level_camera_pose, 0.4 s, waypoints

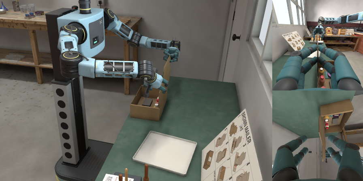R 113 589 1184, 33 68 66, -89 -2 46, 52, tips 18 -34 131, 19 34 131, -19 34 131, -19 -34 131. L 205 555 1503, -27 0 -96, -96 -2 27, 0, tips 19 6 130, 19 -6 131, -19 -5 131, -19 7 131. Base. Camera 1619, 0 46 89, 100 -1 0
R528647546533568566411498546052t500500500i500500500m500500500r500500500 L551639626473500404404498527000t500500500i500500500m500500500r500500500 B500500500

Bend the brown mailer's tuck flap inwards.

L546640627473500404412541524000t500474481i500539466m500538466r500462467
